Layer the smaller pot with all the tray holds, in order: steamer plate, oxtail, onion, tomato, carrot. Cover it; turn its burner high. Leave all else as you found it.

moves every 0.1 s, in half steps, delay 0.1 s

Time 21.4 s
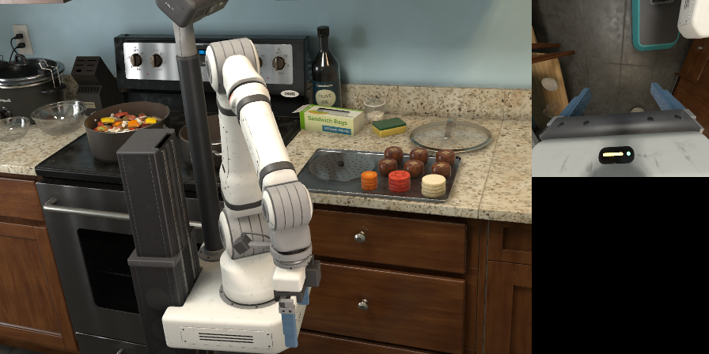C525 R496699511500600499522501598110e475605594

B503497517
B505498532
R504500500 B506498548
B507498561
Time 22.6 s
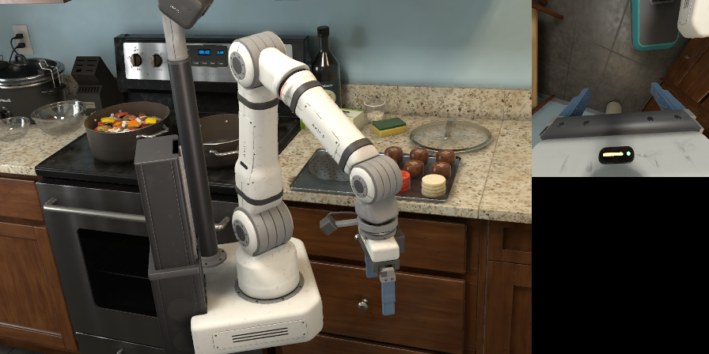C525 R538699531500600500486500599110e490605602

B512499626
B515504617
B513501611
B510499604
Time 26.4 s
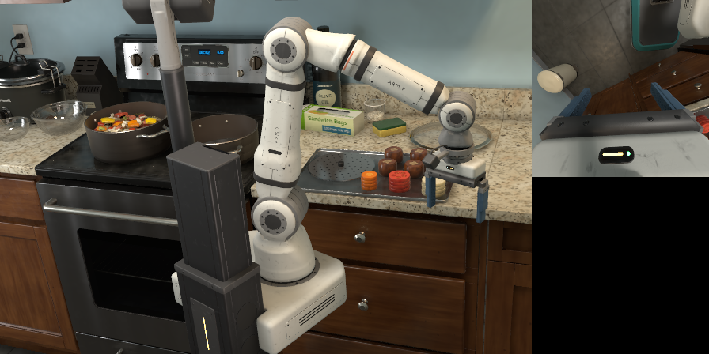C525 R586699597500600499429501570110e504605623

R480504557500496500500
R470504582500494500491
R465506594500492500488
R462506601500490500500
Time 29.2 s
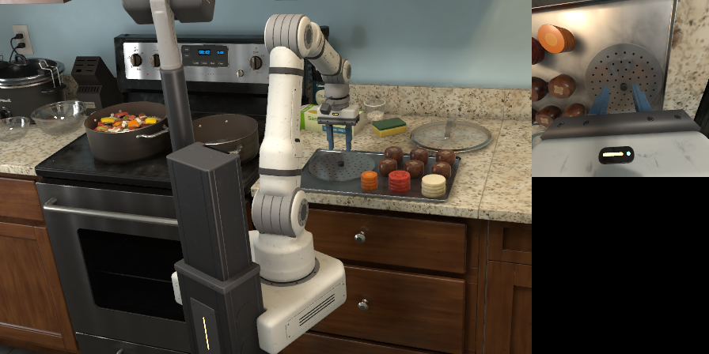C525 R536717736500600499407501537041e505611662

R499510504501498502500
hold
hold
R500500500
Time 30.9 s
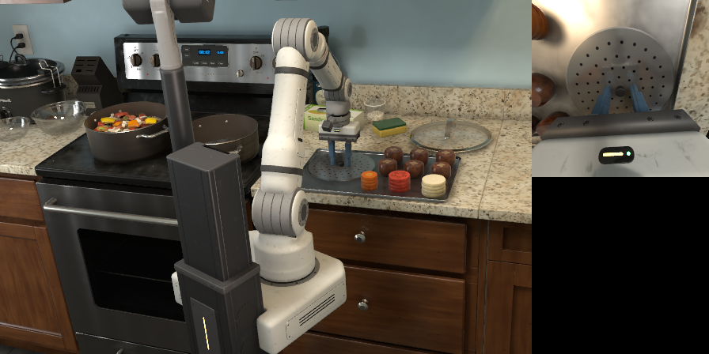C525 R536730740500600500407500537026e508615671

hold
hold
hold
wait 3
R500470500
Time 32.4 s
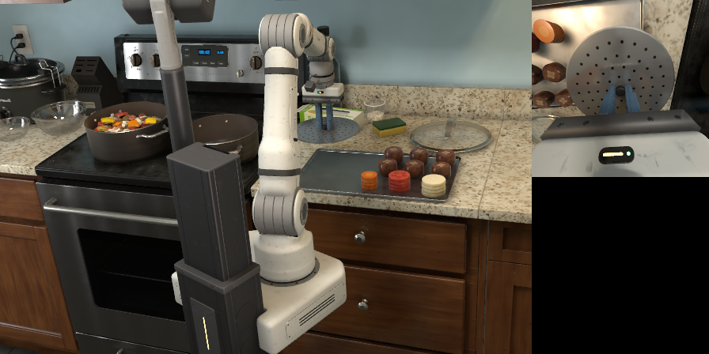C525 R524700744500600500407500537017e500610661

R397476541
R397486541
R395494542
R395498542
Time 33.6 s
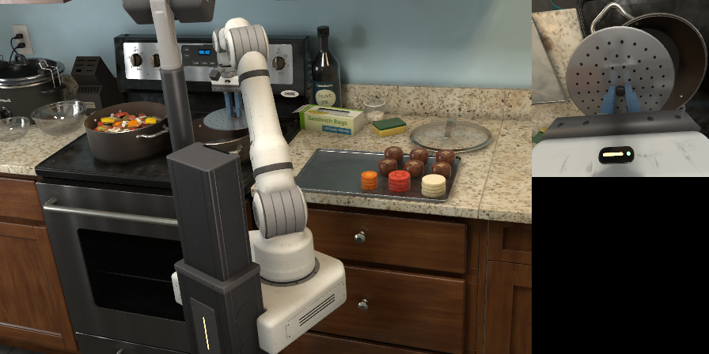C525 R455696772500600499407501537017e476623685

R449526519
R477516508
R492504502
hold
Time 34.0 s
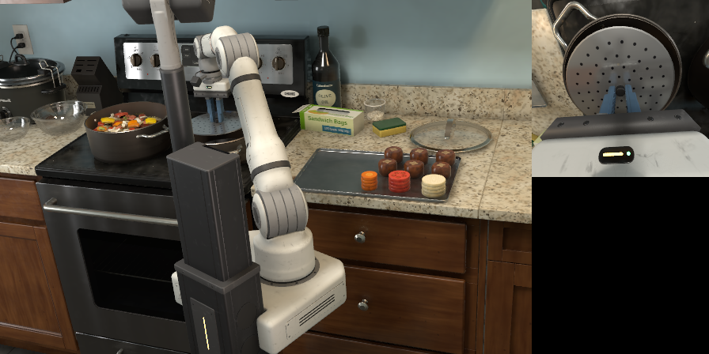C525 R446700776500600500407500537017e472626688

hold
hold
R501522504
R500548508
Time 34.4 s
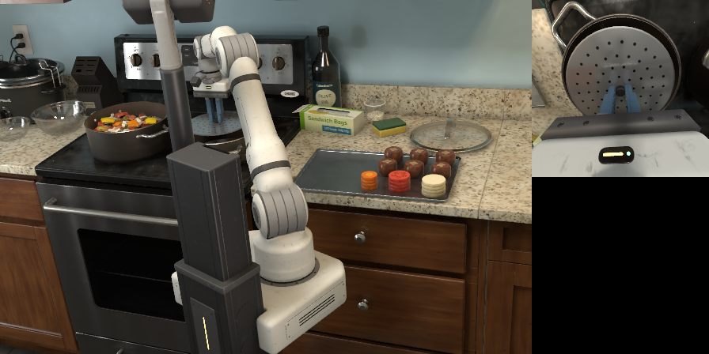C525 R446702776500600500407500537017e472627689

R500574508
R501584504
R501580498
R499564498
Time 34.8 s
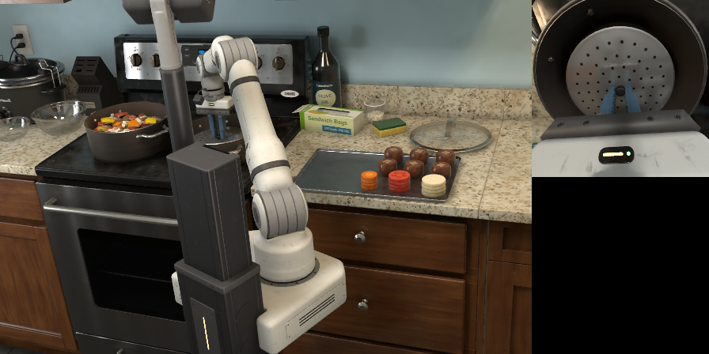C525 R446717777500600500407500537017e471630692

R499544498
R500530500500500500517
R500516500
hold
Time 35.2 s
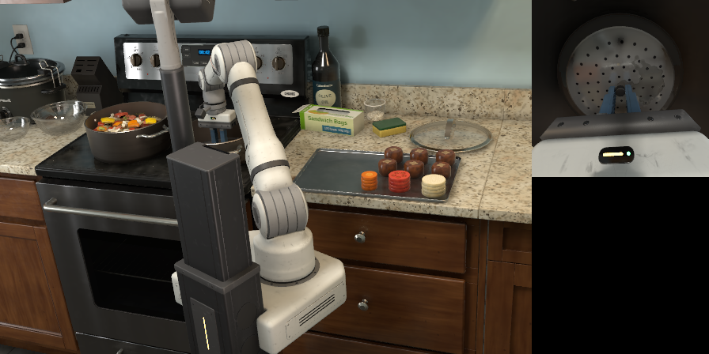C525 R446726777500600500407500537021e470633695

hold
hold
hold
hold
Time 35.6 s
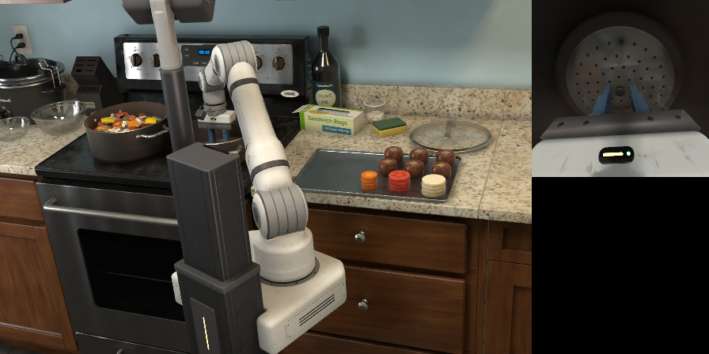C525 R446726777500600500407500537034e470633695

hold
R500470500
R500436500
R503406497
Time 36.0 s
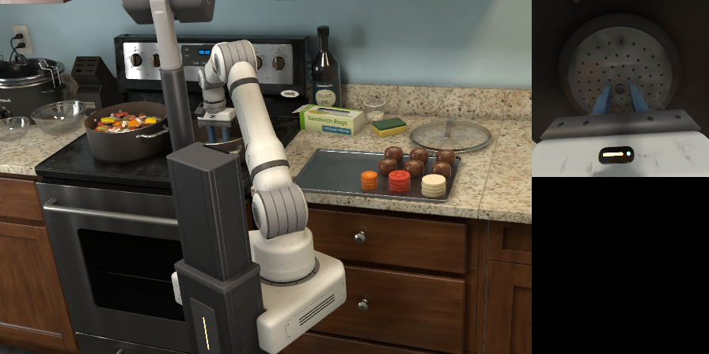C525 R446720777500600500407500537034e471631693

R511398495500498500503
R545416482500492500500
R578442465500486500507
R598464456500482500500
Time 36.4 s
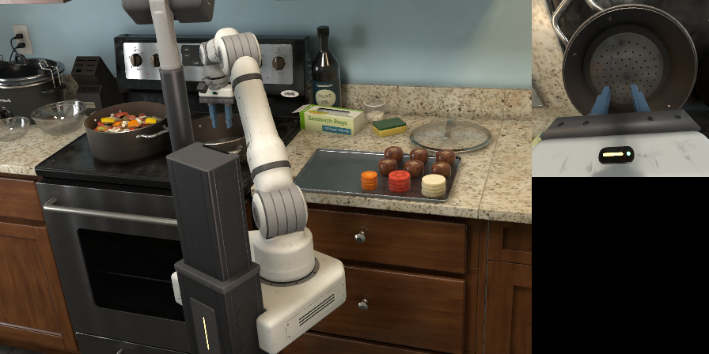C525 R455703773500600500405500532041e476623685

R603478452500482500503
R604488454500482500500
R606490454500480500503
R606492454500480500500
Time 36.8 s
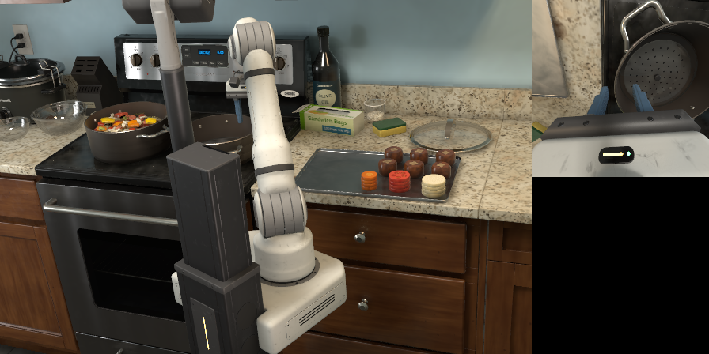C525 R474699764499600501402499520047e484617677

R605494452499480498504
R605498452499482498500
R603498452499482498503
R606498454500482500500
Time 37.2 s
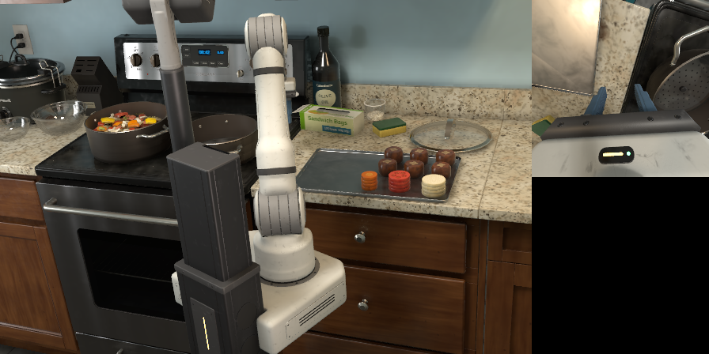C525 R496699754500600501400500506054e492612667

R606500454500480500503
R605502452499480498500
R603502452499482498504
R604502454499482498500
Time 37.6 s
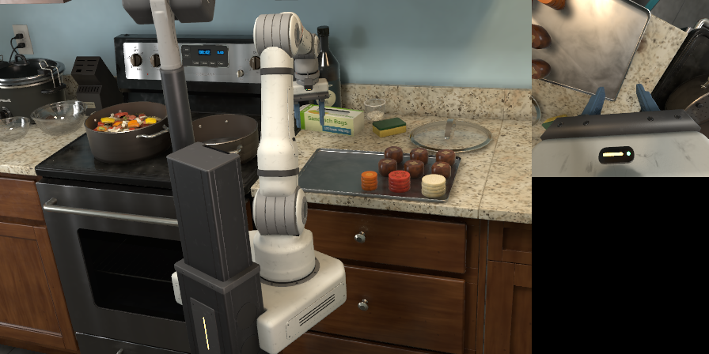C525 R519699744500600501400500491060e498609659

R606504454500480500503
R606508454500480500500
R604512454499482498503
R604520454499482498500
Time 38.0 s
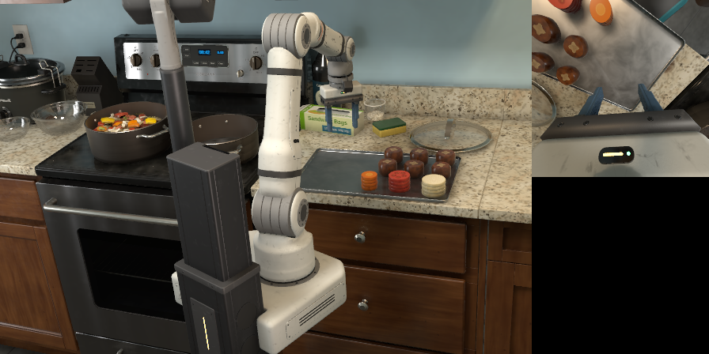C525 R541700734499600501403499477067e503609656

R602528455499482498503
R596542456500482500500
R584554464500484500500
R556560475499490498500
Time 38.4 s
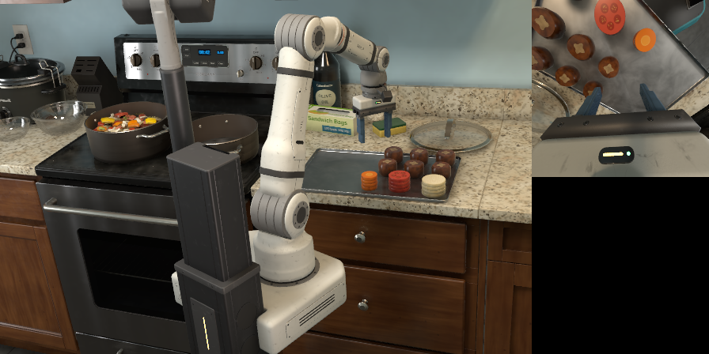C525 R564709724499600501407499463070e513611657

R526556489
R507534496
R502512499
hold
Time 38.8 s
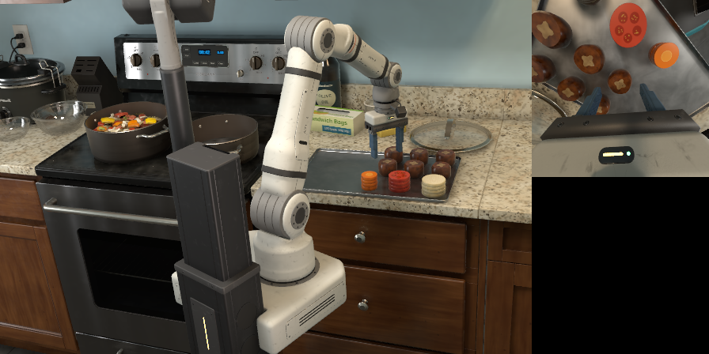C525 R568717722500600501408500461070e517613659

hold
hold
hold
R500524500
R500546500498500501500
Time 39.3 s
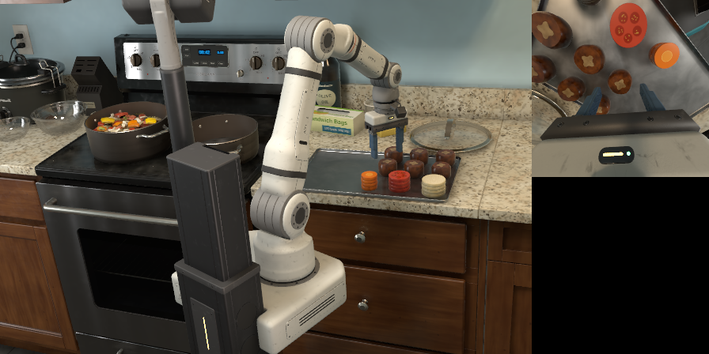C525 R568717722500600501408500461070e517613659

R500556500
R500546500
R499528498
hold
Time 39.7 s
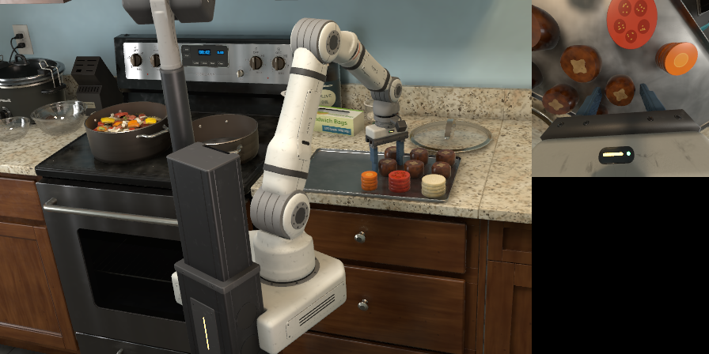C525 R568728722500600499408499461070e520615664

hold
R500498500500500500479
hold
R500500500
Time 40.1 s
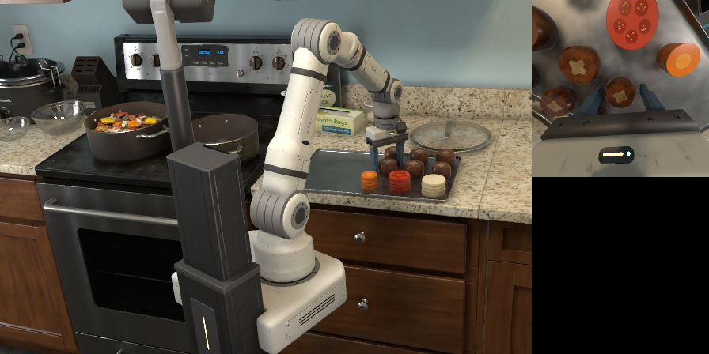C525 R568728722500600500408500461066e520615664

hold
hold
hold
hold
hold
R500500500500500500496
R500500500500500500509
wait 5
R498472501500500500507
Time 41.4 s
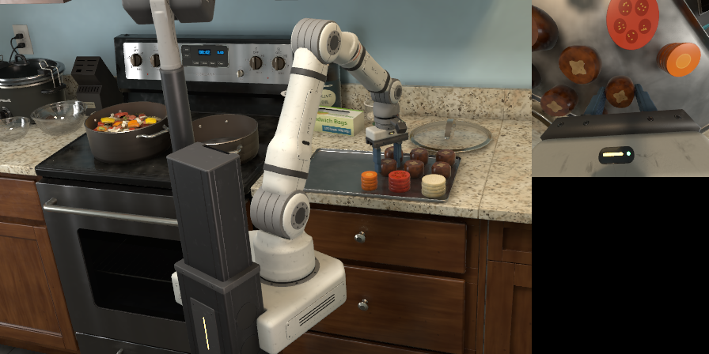C525 R568728722500600500408500461052e520615664

R494440502
R481414507
R465404515
R444410525
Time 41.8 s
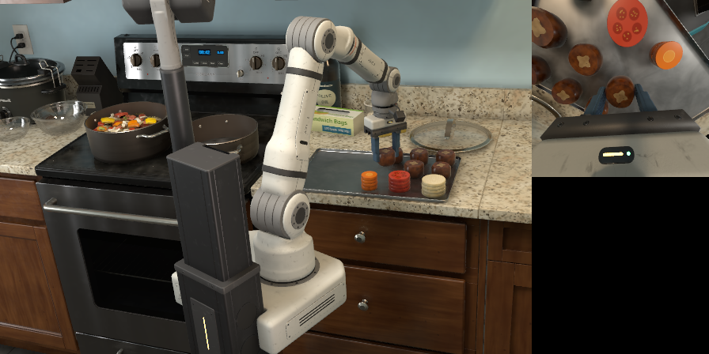C525 R565715723500600500408500461051e514611658

R428426531
R415442539500498500507
R407454541
R403464542
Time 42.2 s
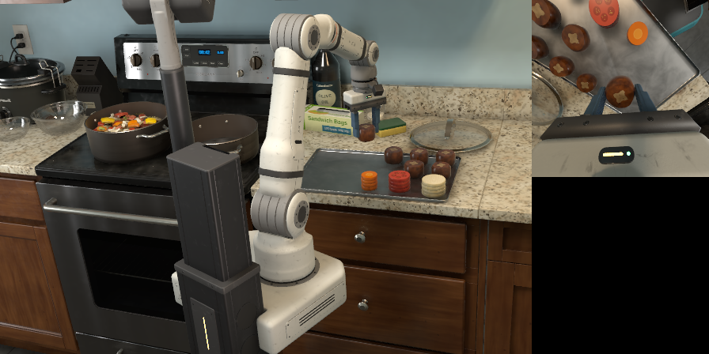C525 R549700730501600500408500461051e505609655

R402472544
R400482545
R398486545
R398490545
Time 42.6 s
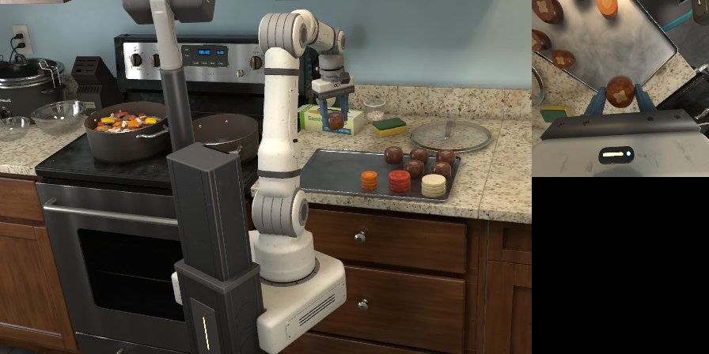C525 R528695740501600500408500461051e499608656

R396494546
R398498545
R398498545
R398500545
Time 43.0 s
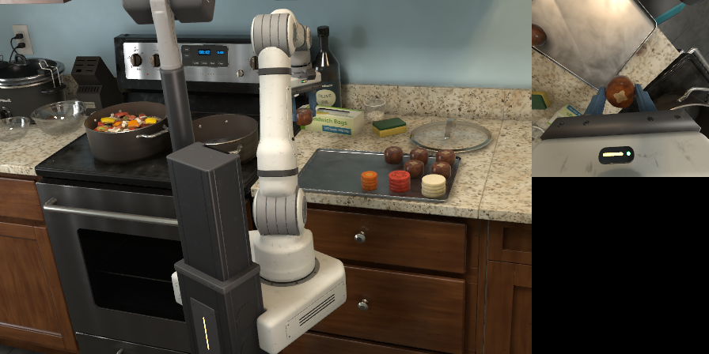C525 R509693748500600500408500461051e495609660

R396500546
R398502545
R398500545
R398502545
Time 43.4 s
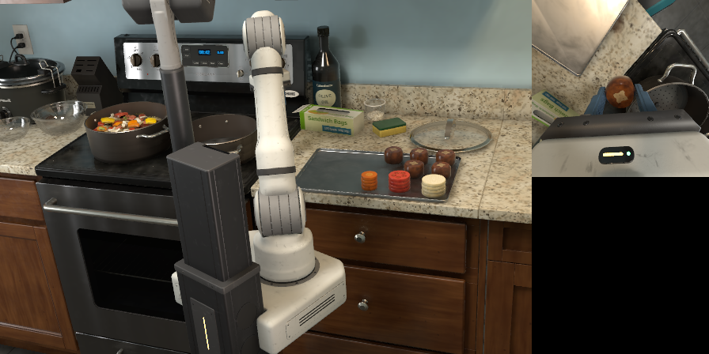C525 R487693758500600500408500461051e489612668

R398502545
R398504543
R398504545
R398506545500498500500
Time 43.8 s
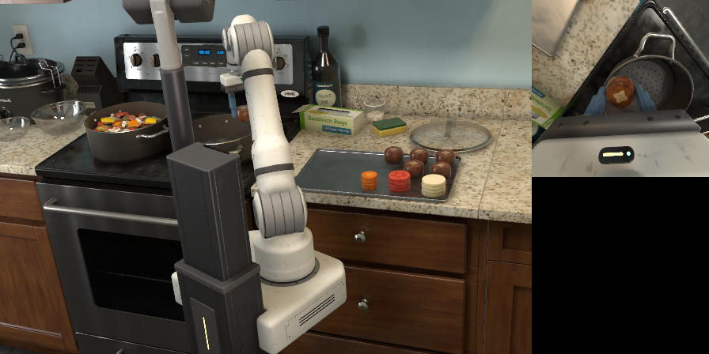C525 R465694767500600500408500461051e481618678

R398508545
R398512545
R403514542
R424520532
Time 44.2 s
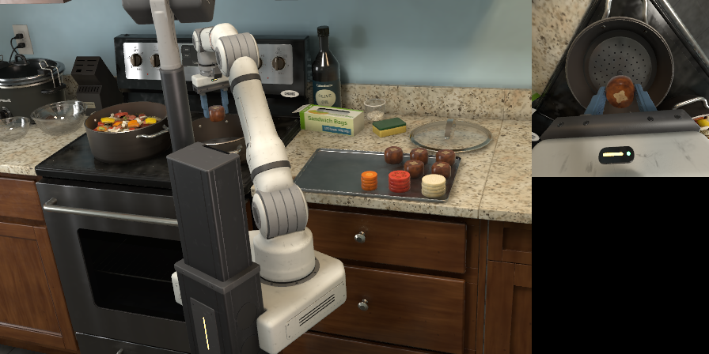C525 R443695777500600500408500460051e471627689

R448524522
R476516510
R493504504
hold
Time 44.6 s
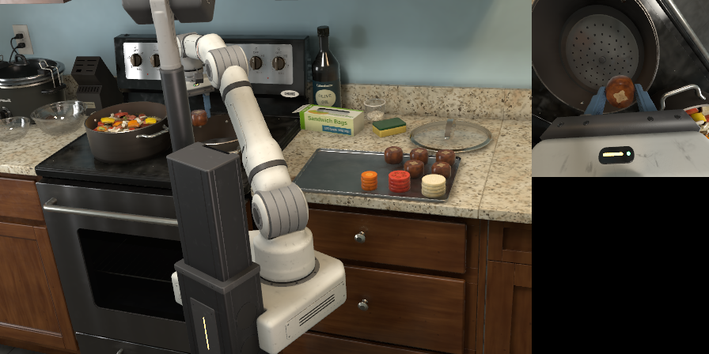C525 R431700782500600500408500460051e464636696

hold
hold
hold
R502520499
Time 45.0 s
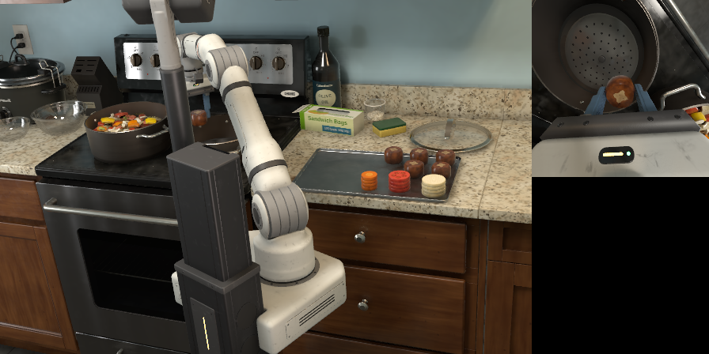C525 R431700782500600500408500460051e464635696

R500542500
R500566500
R499576498
R501574498
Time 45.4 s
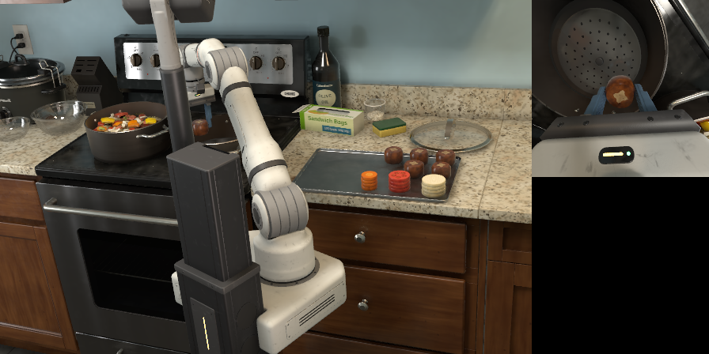C525 R431710782500600500408500460051e464636697

R500562500
R500544500
R500530500500500500512
R499516498
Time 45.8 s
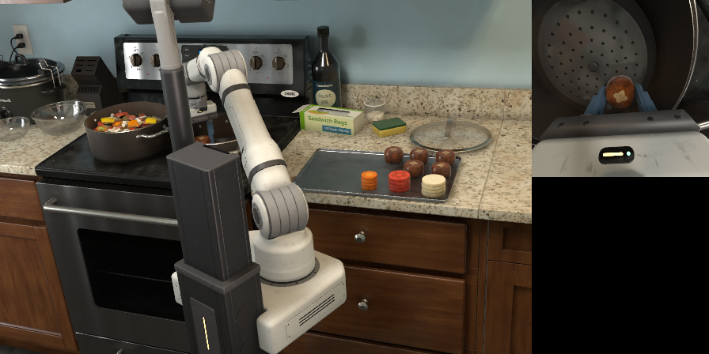C525 R431722782500600500408500460051e463639699

hold
R500500500
hold
hold
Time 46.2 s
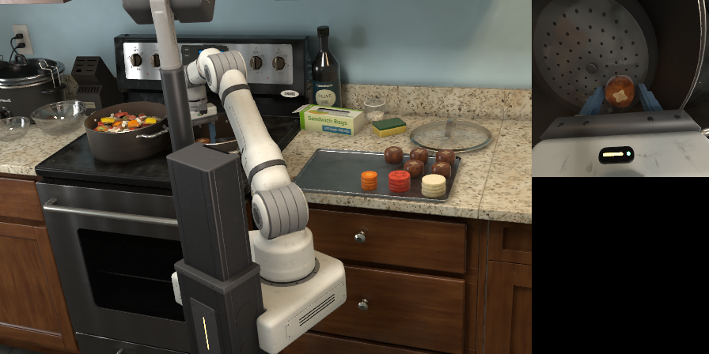C525 R431723782500600500408500460063e463639699

R500468500
R502436499
R512410497
R529408492
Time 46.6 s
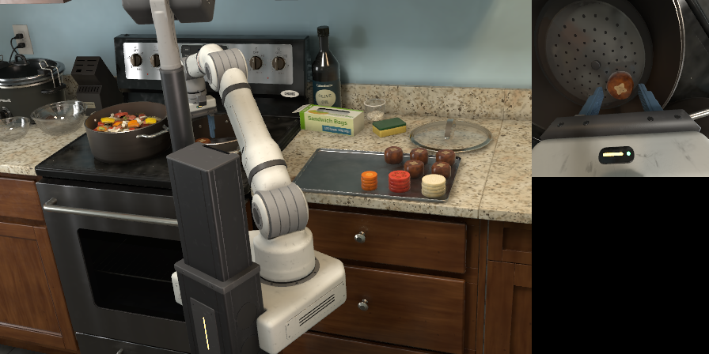C525 R432712782500600500408500460063e464636697

R562426484
R590452474
R606474470
R610484469
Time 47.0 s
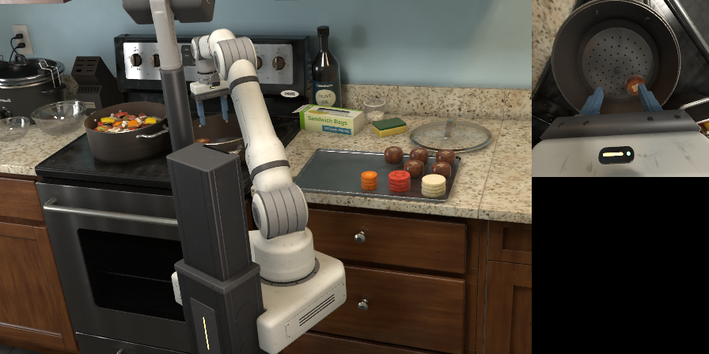C525 R446701778500600500408500460063e471629692

R610488469
R612490469500500500503
R612494469
R612496469
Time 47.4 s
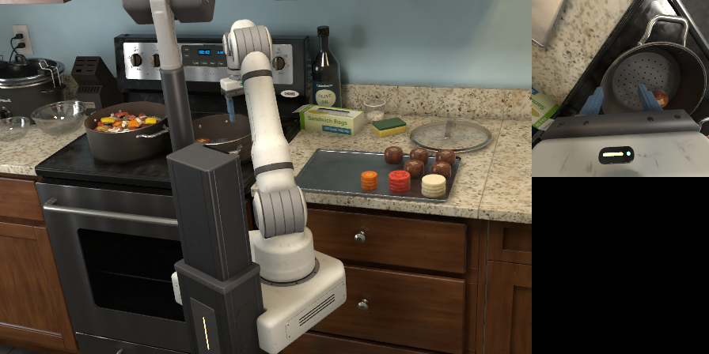C525 R470699772499600500408499460065e482621683

R610496469
R610496469
R612498469
R612500469
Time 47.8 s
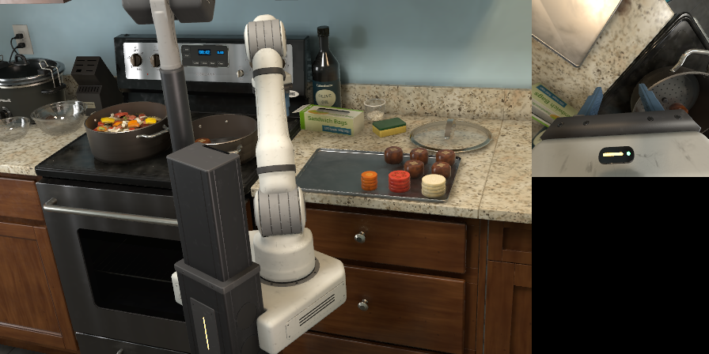C525 R494698765499600500408499460066e491616676

R610500469
R610500469
R612500469
R612502469500502500503
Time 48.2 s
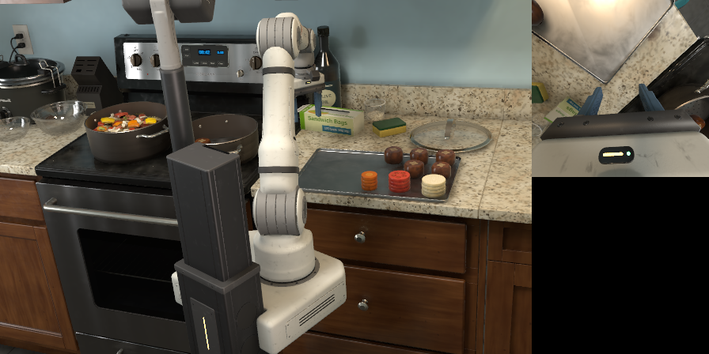C525 R517698758499600500408500460066e499614672

R610506469
R610508469
R610510471
R610512471
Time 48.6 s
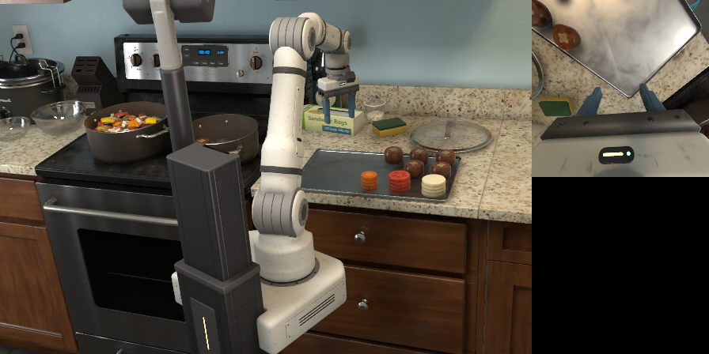C525 R544700751499600500408499461069e509615670

R610518469
R608528470
R602540471
R591552476
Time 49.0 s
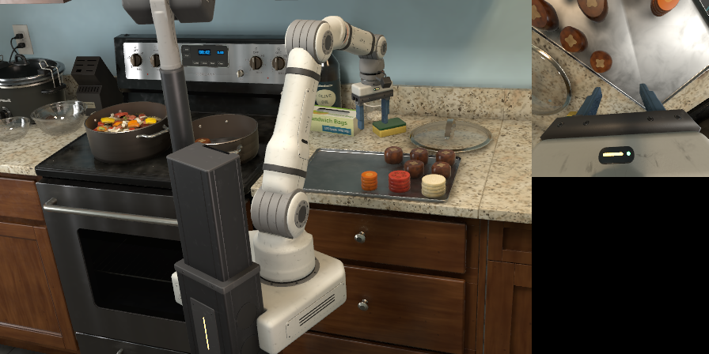C525 R567706745499600500408499461069e519618671

R559558482
R529554491
R507532496
R502510499
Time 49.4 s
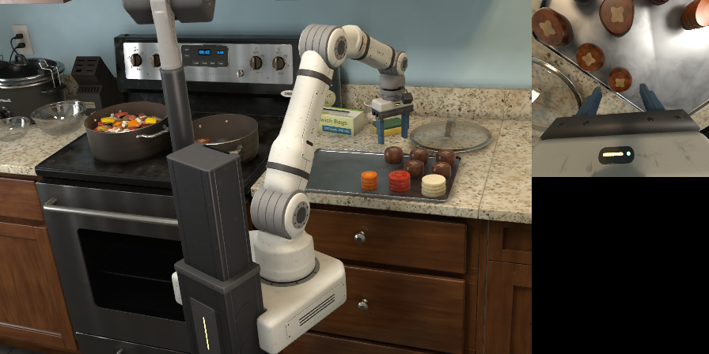C525 R576716742499600500408499461069e525622674

hold
hold
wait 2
R499516498
R499532496
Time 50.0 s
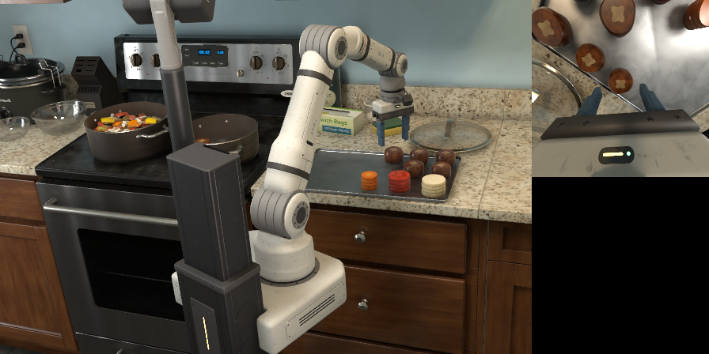C525 R576716742500600500408500461069e525622674

R499540496
R499540498502500499500
R499536498
R499530498
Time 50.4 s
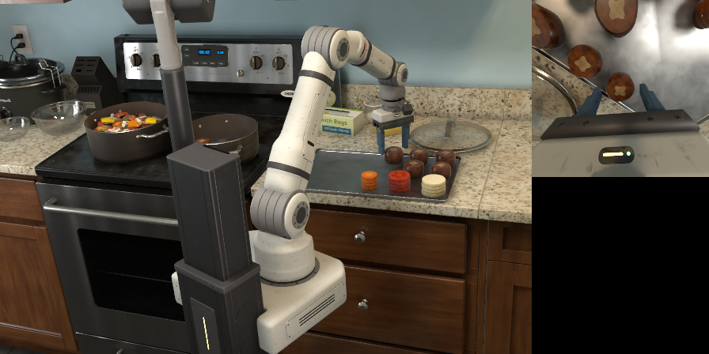C525 R576724742500600500408500461069e526623676

R500516500
hold
hold
R500498500500500500480
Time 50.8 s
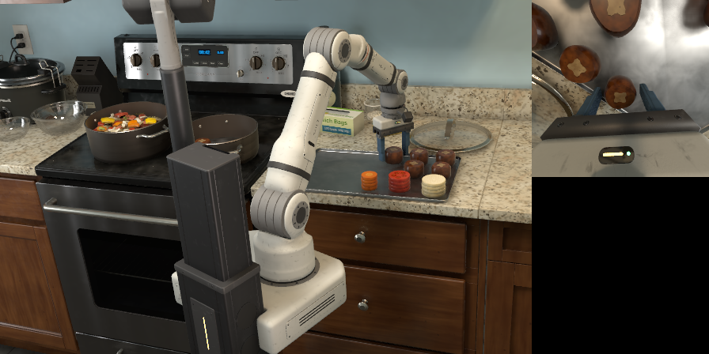C525 R576728742500600500408500461069e527624677

R500500500
hold
hold
hold
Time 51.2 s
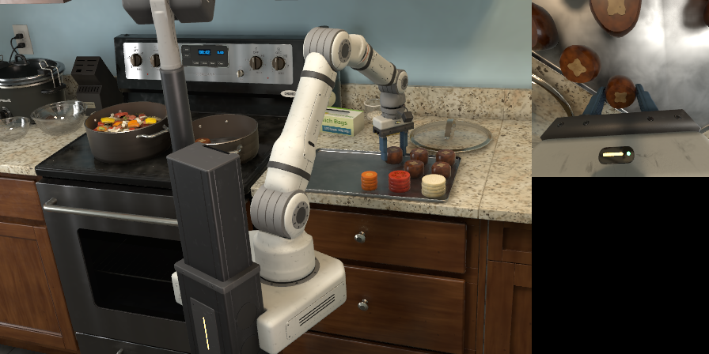C525 R576728742500600500408500461053e527625677

hold
hold
hold
R500500500500500500508
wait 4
R498472501500500500507
R496442501
R482414503
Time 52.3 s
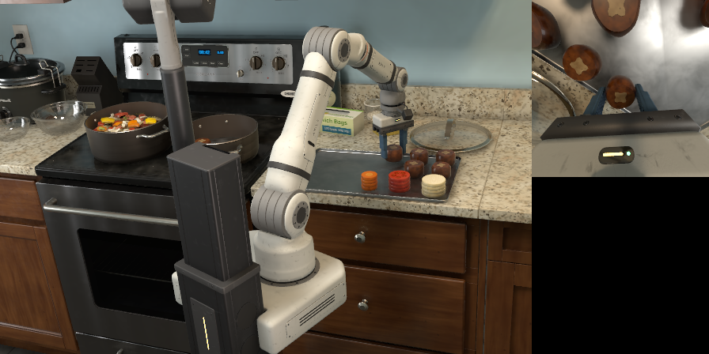C525 R576725742500600500408500461053e527624676

R466406505500502500500
R443412511498504501500
R425424513498504501500
R413440516500506500500
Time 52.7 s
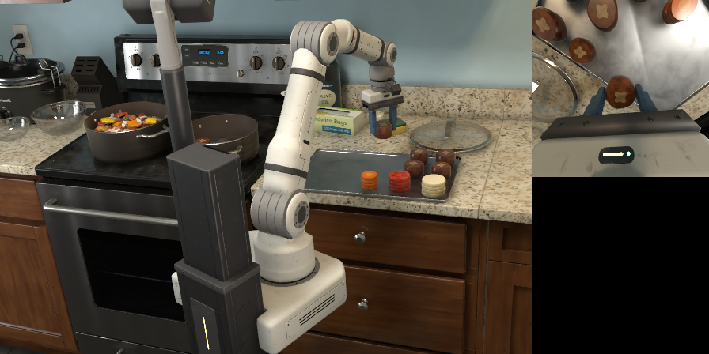C525 R567706743500600500407500462052e520618671

R405452516500506500500
R399464518500506500500
R395472519501508502500
R395480517501508502500
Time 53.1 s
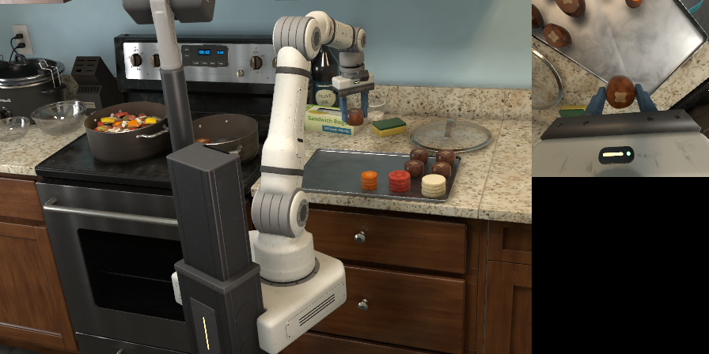C525 R543696748501600500405501468052e507613666

R395484517500506500500
R393488519500506500500
R392492520499506502500
R393496519499508502500
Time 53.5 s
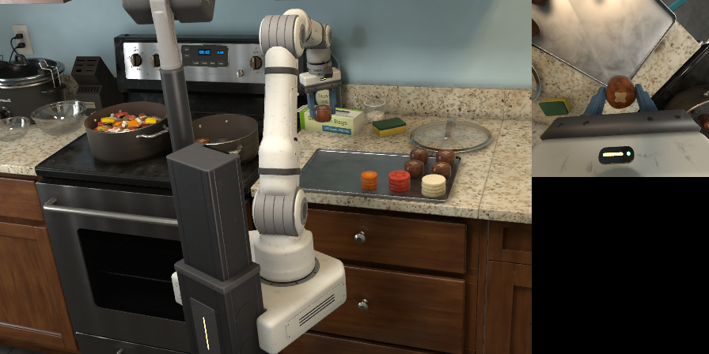C525 R523694751501600500404501472052e501611664

R393498519500508500500
R393498518500506500500
R393498518501506502500
R393500519501508502500
